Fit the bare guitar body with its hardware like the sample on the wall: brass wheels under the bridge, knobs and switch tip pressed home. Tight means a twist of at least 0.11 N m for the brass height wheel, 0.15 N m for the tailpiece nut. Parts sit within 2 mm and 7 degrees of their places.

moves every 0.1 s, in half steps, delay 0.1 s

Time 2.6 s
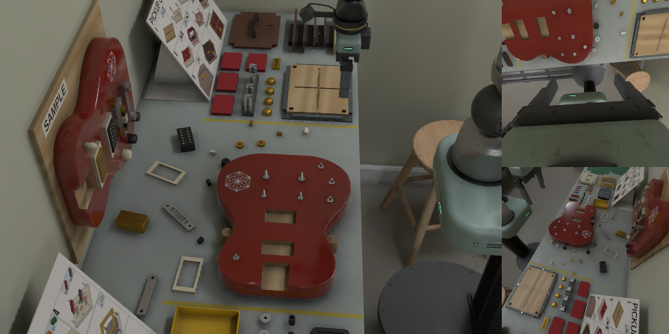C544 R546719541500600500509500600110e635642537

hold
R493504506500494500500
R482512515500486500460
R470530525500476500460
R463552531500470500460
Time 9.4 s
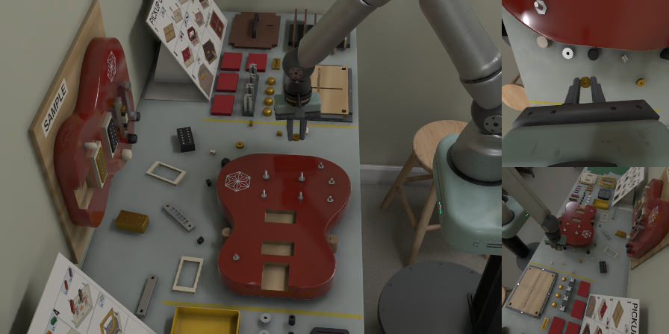C544 R524785565500600501402500479020e582658554

R500470413498422499500
R500476406498418499500
R499478404500416500500
R500478406500416500500
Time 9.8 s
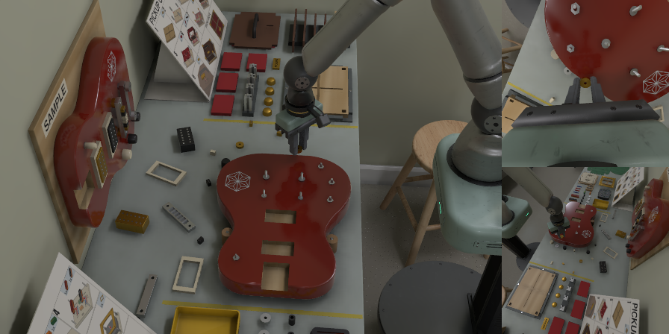C544 R524779545500600501434500425020e586655549

R499478404498414499500
R499480404498416499500
R499488410498422499500
R501498422500430500500e487506483
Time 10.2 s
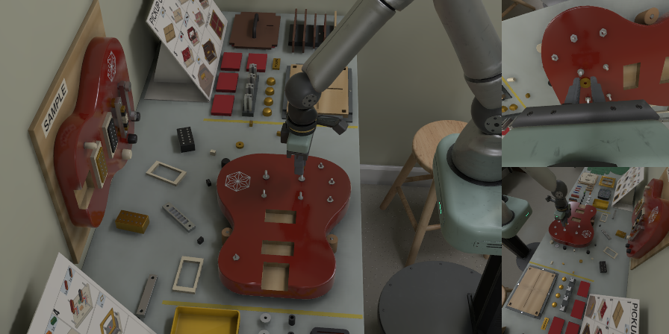C544 R524775524500600500492500400020e586654546

R500516449500452500500e480510486
R499530474498476499500e474514495
R499524491498492499500e483510500
R501508498
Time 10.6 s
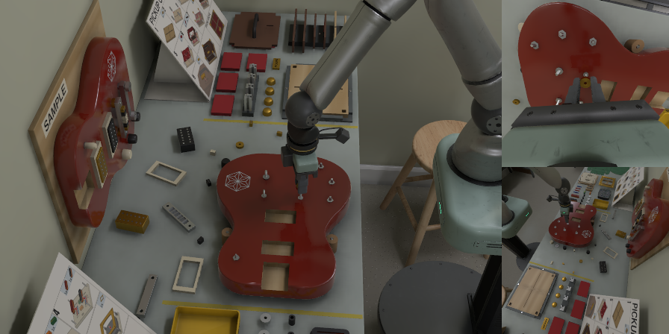C544 R524779516501600500516500401020e582657544

hold
hold
R500508500
R500514500499500502500
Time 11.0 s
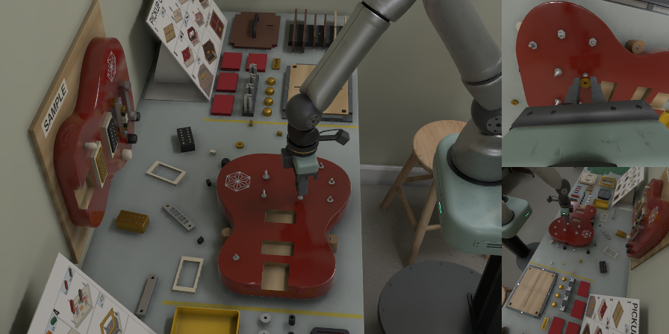C544 R524780516500600500516500401020e581657544

R500516500
R502516501
R500520500
R500522500
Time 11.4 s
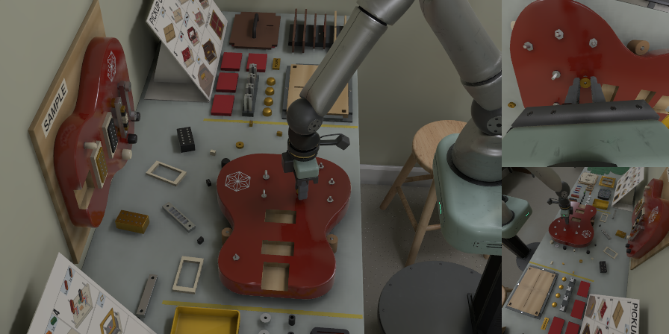C544 R524784516500600500516500401020e579659544

R500516500
hold
hold
R500504500500546500500
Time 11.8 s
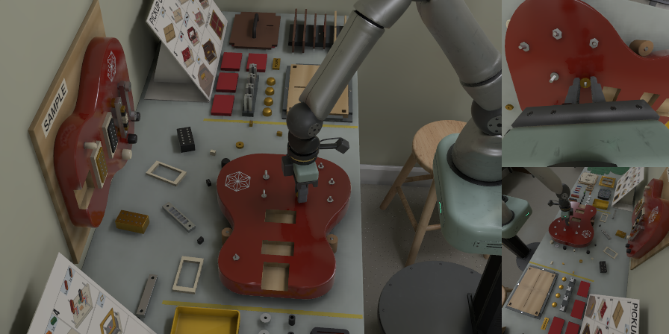C544 R524785516500600500516500401020e578659544

R500504500500592500500
R500504500500608500500
R500504500500610500500
R500502500500610500500
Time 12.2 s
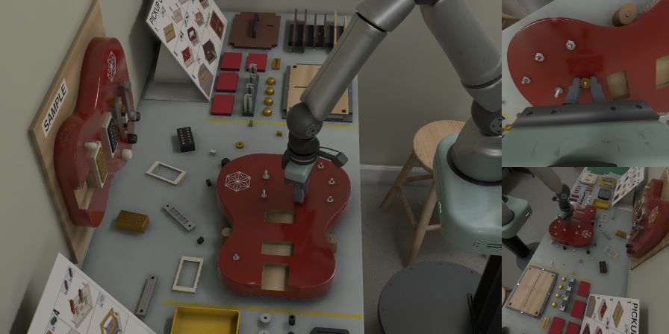C544 R524785516499600500444499417020e579658537

R500502500500610500500
R500502500501610498500
R500502500501610498500
R500502500500610500500e506500460
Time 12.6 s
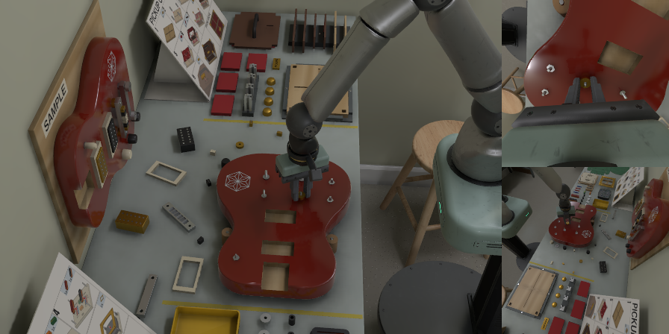C544 R524785516500600500401500486020e580657531

R500502500500608500500
R500502500502608501500
R500502500500610500500
R500502500500610500500
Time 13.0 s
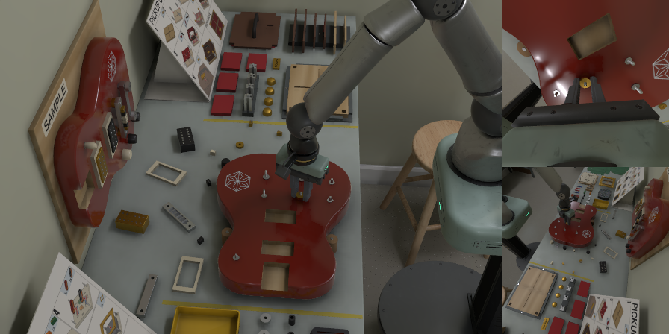C544 R524785516500600500423500564020e582657523

R500502500500610500500
R500502500500610500500
R500502500500610500500
R500502500500610500500
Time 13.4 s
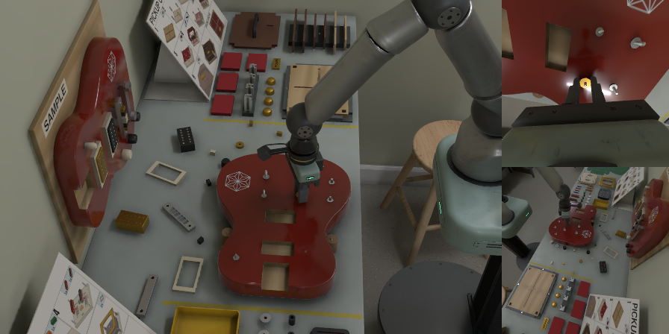C544 R524785516500600500496500600020e583658516

R500502500500610500500e504508459
R500502500500610500500
R500502500500608500500
R500502500500608500500
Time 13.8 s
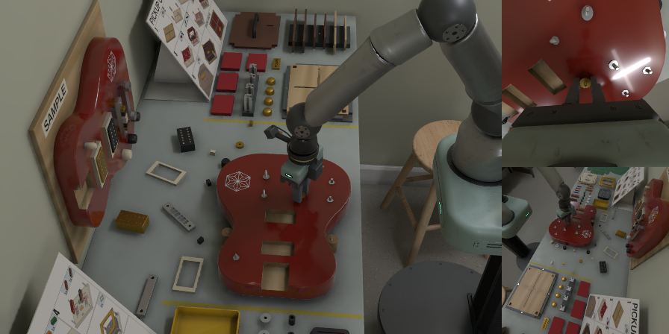C544 R524785516500600500571500570020e584660507

R500502500500610500500
R500502500500610500500
R500502500500610500500e506518453
R500500500500610500500
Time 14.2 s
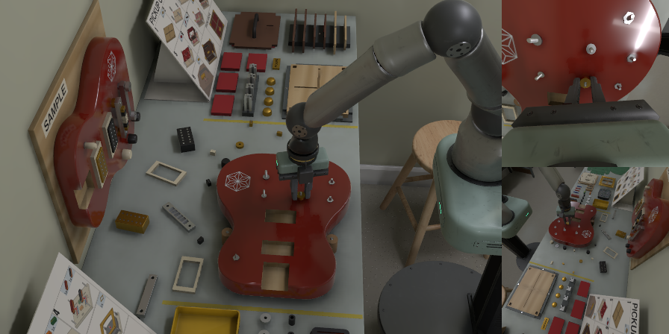C544 R524785516500600500600500494020e585663499

R500500500500610500500
R500500500500608500500
R500500500502608501500
R500500500500608500500
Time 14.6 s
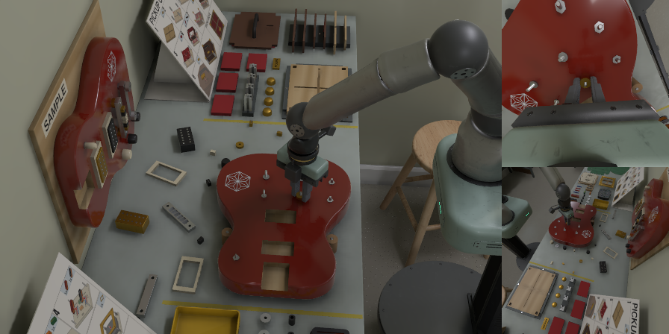C544 R524786516500600500562500422020e587667489

R500500500500608500500
R498500499502608501500e506536449
R498500499502600501500
R498500499500562500500
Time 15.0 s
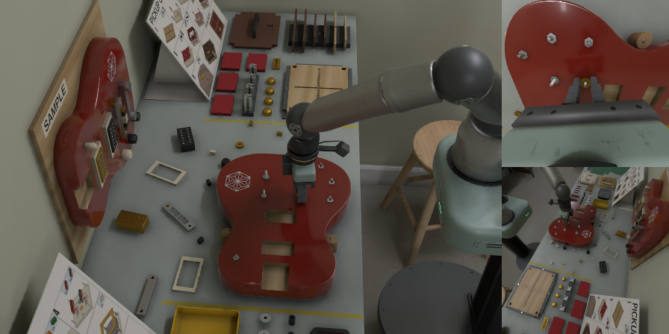C544 R524786516500600500486500401020e588674480

hold
hold
hold
R498500499500500500510
R498500499500500500508
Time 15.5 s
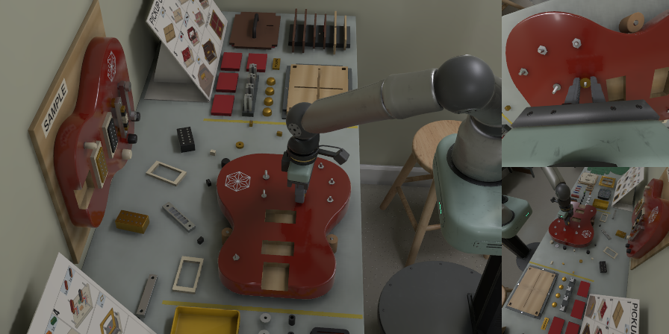C544 R524786516500600500476500403020e588675479

hold
hold
R502500501500474500500
R502500501500430500500
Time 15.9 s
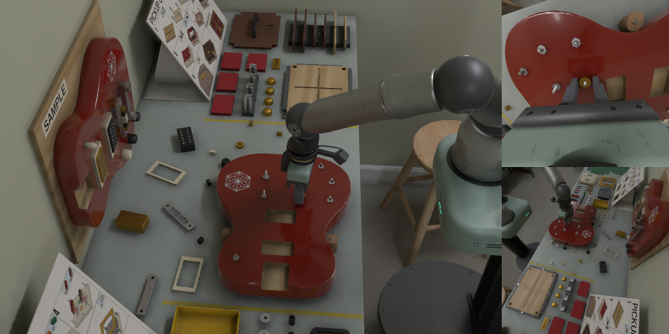C544 R524786516500600500479500402028e588674480

R499500502500400500500
R500500500500392500500
R500500500500392500500e497474537
R500500500500392500500
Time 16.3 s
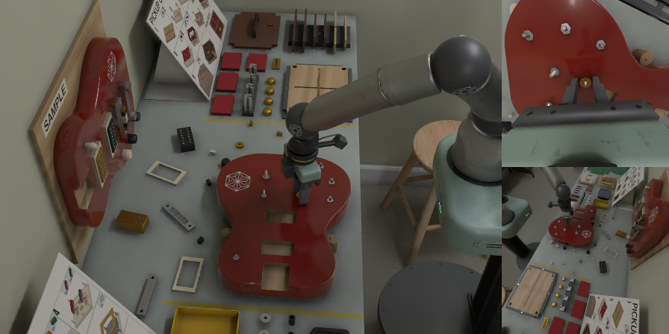C544 R524786516500600500551500414028e587668488

R500500500500392500500
R500500500500392500500
R500500500500392500500
R500500500500392500500
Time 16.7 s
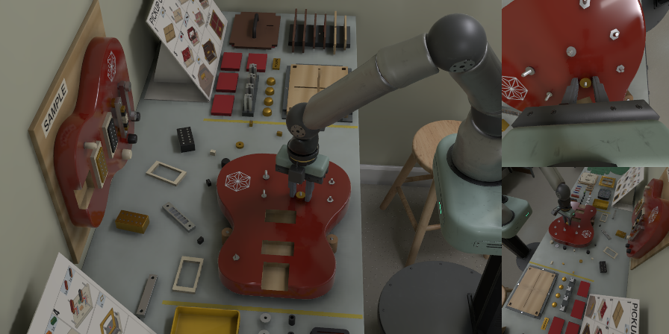C544 R524786516500600500598500480028e585663498

R502500501500392500500
R500500500501392498500
R500500500501392498500
R500500500498392499500e495492532
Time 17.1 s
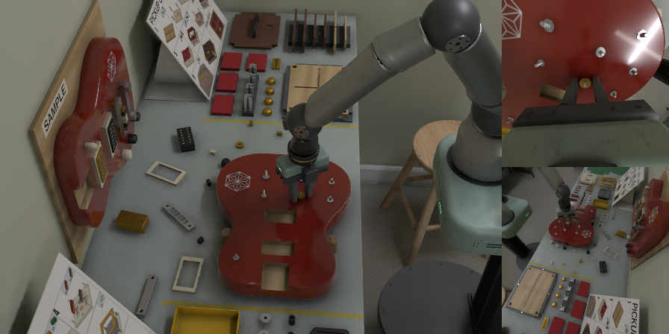C544 R524786516500600501580500560028e584660507

R500500500498392499500
R501500498500392500500
R500500500500392500500
R500500500500392500500
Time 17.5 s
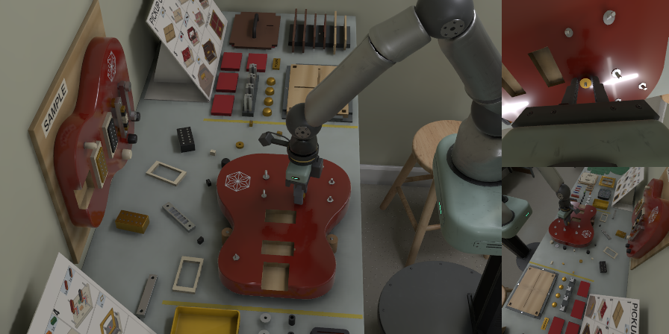C544 R524786516500600500509500600028e583658515

R500500500500392500500
R502500501500392500500
R500500500500392500500
R500500500501392498500
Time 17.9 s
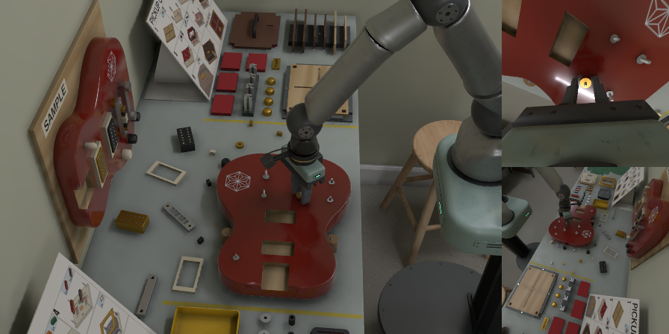C544 R524786516499600500432500574028e582657523

R500500500501392498500
R500500500500392500500
R500500500498392499500e496500528
R500500500498392499500
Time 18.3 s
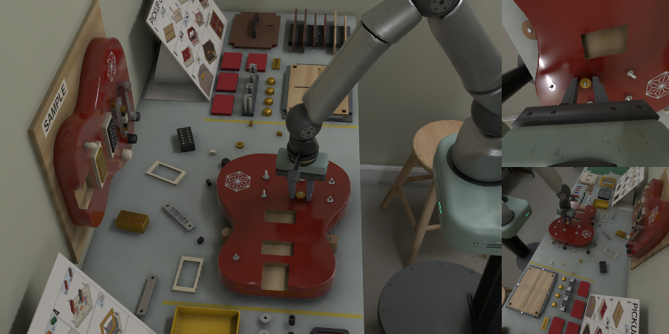C544 R524786516500600500400500499028e580658530

R500500500500392500500
R501500503500392500500
R500502500500392500500
R500500500500392500500
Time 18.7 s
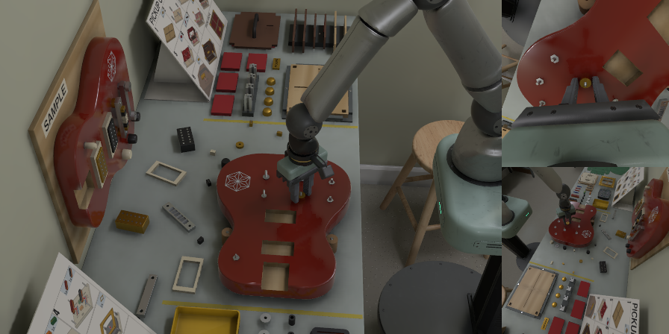C544 R524786517500600500434500425028e579658537

R500500500498416499500
R500502500498462499500
R498502499500492500500
hold
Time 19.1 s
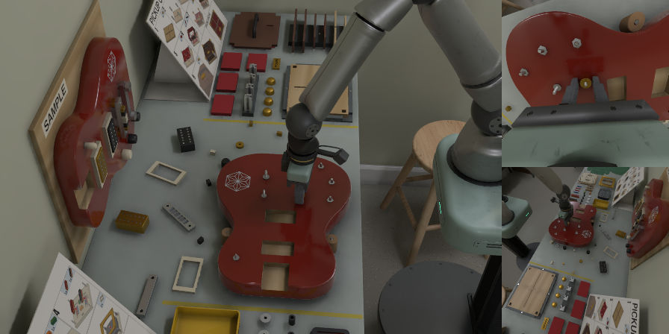C544 R524786516500600500477500403028e578659541

hold
R500502500500500500473
hold
hold
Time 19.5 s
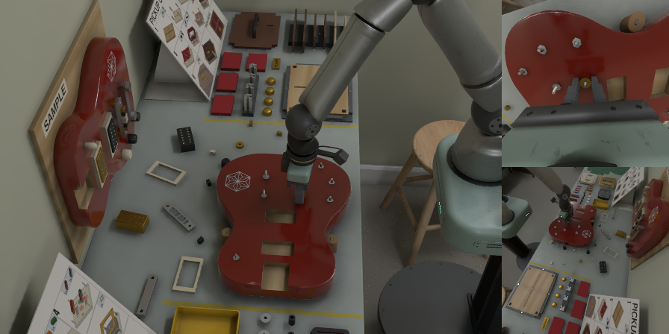C544 R524786516500600500477500403020e578659541

hold
R500500500500508500500
R500500500500548500500
R500500500500588500500
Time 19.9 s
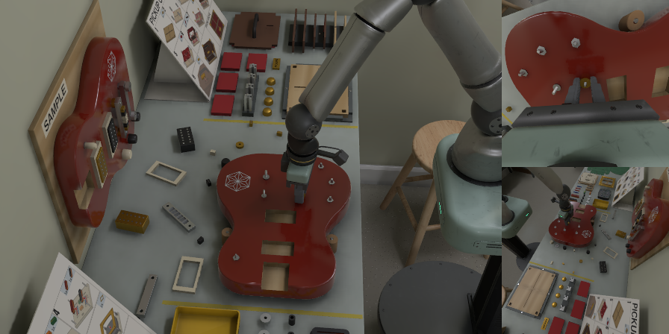C544 R524786516500600500462500408020e578659539

R500500500500604500500e507494462
R500500500500608500500
R500500500502608501500
R500500500502608501500
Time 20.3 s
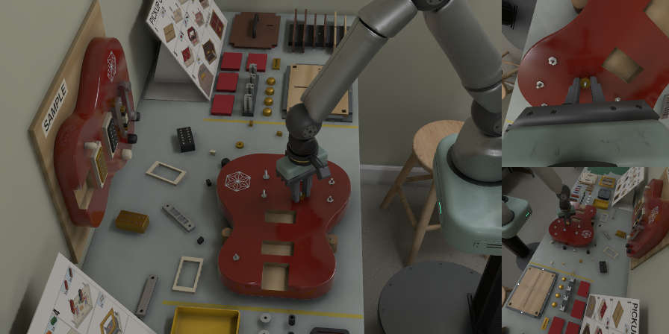C544 R524786516500600500406500465020e580658531

R500500500500610500500
R500500500500608500500
R500500500500608500500
R500500500500608500500
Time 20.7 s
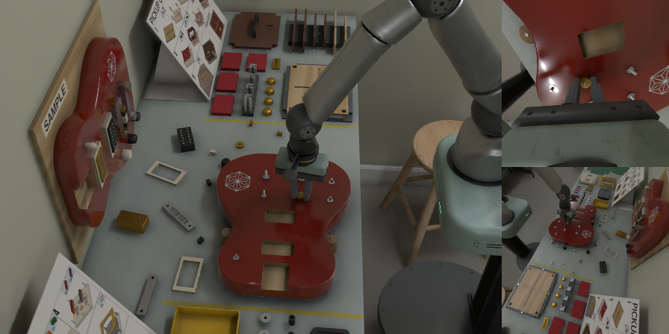C544 R524786516500600500411500546020e581658525

R500500500500608500500
R498500499500608500500e504504459
R498500499500608500500
R498500499502608501500
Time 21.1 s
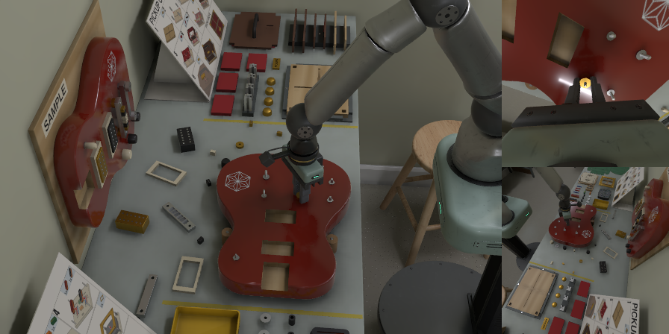C544 R524786516500600500475500597020e582658517

R498500499500608500500
R498500499500608500500
R497500501502608501500
R497500501500608500500
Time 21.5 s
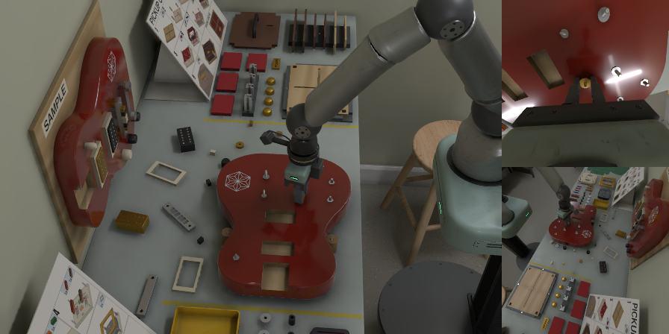C544 R524786516500600500555500583020e583660509

R497500501500608500500
R499500502502608501500
R499498502502608501500e506516453
R499498502500610500500
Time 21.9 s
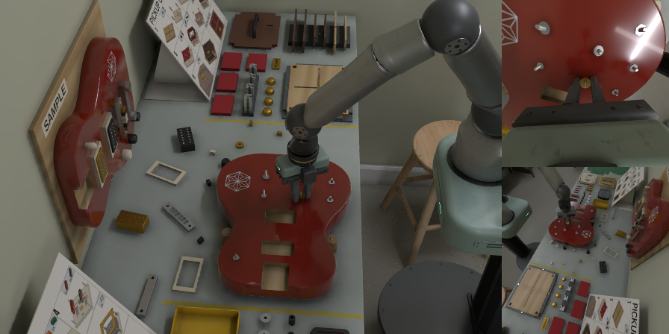C544 R524786516500600500599500515020e585662501

R499498502500608500500
R499498502503608499500
R499498502503608499500
R499498502500608500500
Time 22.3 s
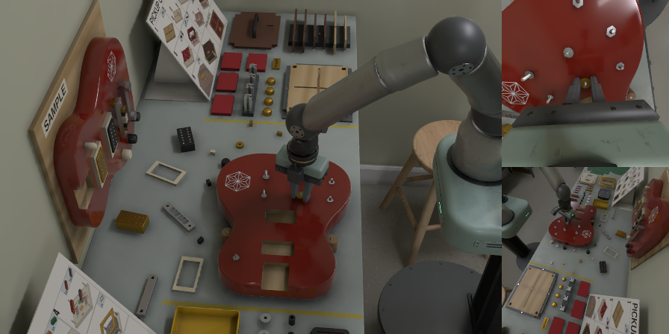C544 R524786516500600500577500436020e586667491

R500498500500608500500e506528453
R500498500502608501500
R500498500502608501500
R500498500500600500500
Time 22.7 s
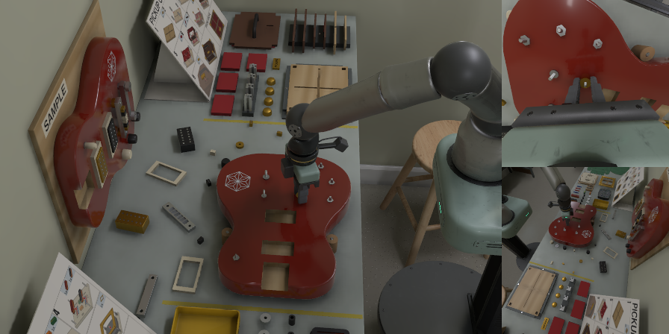C544 R524786516500600500504500400020e587673481

R500498500500562500500
hold
hold
R500498500500500500500
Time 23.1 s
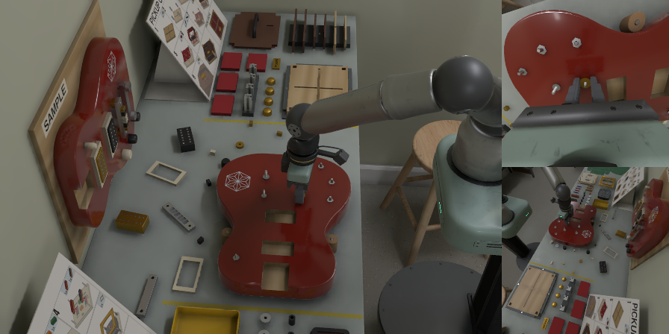C544 R524786516500600500477500403020e587675479

R500498500500500500510
R500498500500500500508
hold
hold
